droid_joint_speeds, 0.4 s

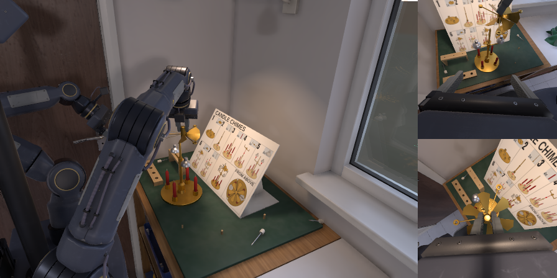R joints -38 40 17 64 -20 68 -6, 456 179 316, 21 38 -90, 87 -49 0, 17. L joints 6 -48 -11 131 3 55 -46, 264 283 283, 67 -25 -70, -36 -93 0, 110. Torso joints 498. Base. Camera 133 -667 717, 40 80 -44, 90 -44 2

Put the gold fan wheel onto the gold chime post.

[-0.18, 0.14, -0.10, -0.10, -0.08, -0.03, 0.35, 0.91, 0.00, 0.00, 0.00, 0.00, 0.00, 0.00, 0.00, 0.00, 0.000, 0.000, 0.000, 0.000]
